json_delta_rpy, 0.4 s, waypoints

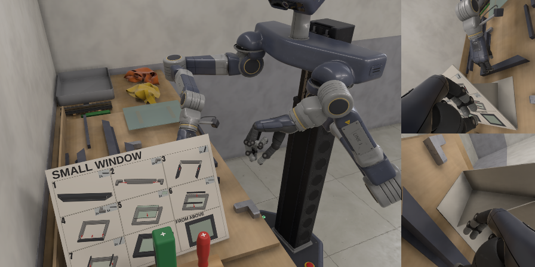R 518 61 92, 46 -6 -89, 14 99 0, 49, tips 15 15 124, 23 79 125, 6 78 125, -10 40 66, -21 39 60. L 399 299 259, 42 7 -90, -46 87 -15, 5, tips 15 -37 125, 24 -57 125, 6 -57 125, -10 -41 66, -21 -39 59. Base. Camera 844 847 749, -39 -76 -51, -89 46 -1

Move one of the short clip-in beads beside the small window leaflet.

{"right": {"position": {"x": -43.4, "y": -57.1, "z": 15.7}, "rotation": {"roll": -0.1, "pitch": 1.8, "yaw": 16.5}, "grip": 0.41, "thumb": {"thumb_x": 0.0, "thumb_y": 6.1, "thumb_z": 0.0}, "index": {"index_x": 0.0, "index_y": -4.7, "index_z": 0.0}, "middle": {"middle_x": 0.0, "middle_y": -6.0, "middle_z": 0.0}, "ring": {"ring_x": 0.0, "ring_y": 0.0, "ring_z": -0.2}, "little": {"little_x": 0.5, "little_y": 0.1, "little_z": -0.4}}, "left": {"position": {"x": -0.1, "y": -0.2, "z": 0.1}, "thumb": {"thumb_x": -0.2, "thumb_y": 0.8, "thumb_z": 0.1}, "index": {"index_x": 0.2, "index_y": 0.2, "index_z": -0.8}, "middle": {"middle_x": 0.0, "middle_y": 0.4, "middle_z": -0.8}, "ring": {"ring_x": 0.0, "ring_y": 0.0, "ring_z": 0.2}, "little": {"little_x": 0.2, "little_y": -0.1, "little_z": -0.1}}}
